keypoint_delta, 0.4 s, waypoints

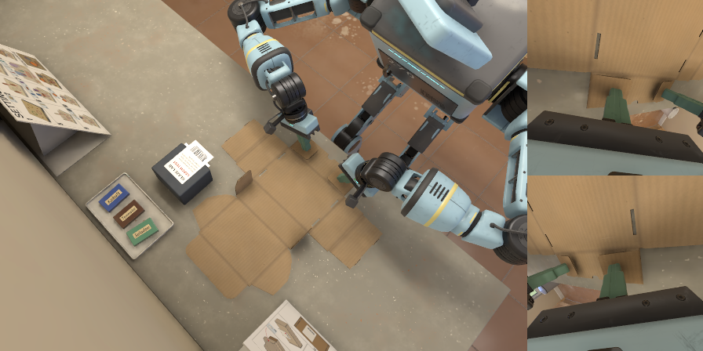R 135 1015 524, 30 90 -30, -64 43 64, 0. L 235 1015 423, -28 91 31, -64 -42 64, 0. Base. Camera 1039, 1 92 39, 100 -1 0

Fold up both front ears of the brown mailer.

R501479499495505506488506513 L500479501506505492507503492 B500500500
